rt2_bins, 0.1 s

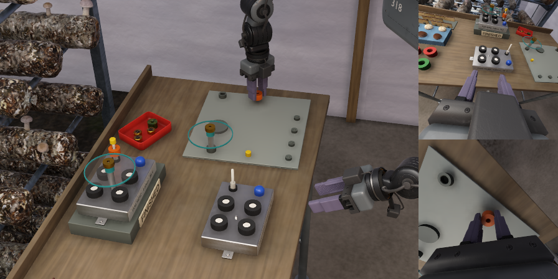R 168 -588 38, 0 0 -100, -96 -29 0, 28. L 276 10 162, 66 -56 -50, -64 -77 0, 48. Base. Camera 798 893 1111, -24 -75 -61, -94 33 -5

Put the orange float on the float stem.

0 134 139 136 128 128 142 191 128 128 128 128 128 128 126 128 128 128
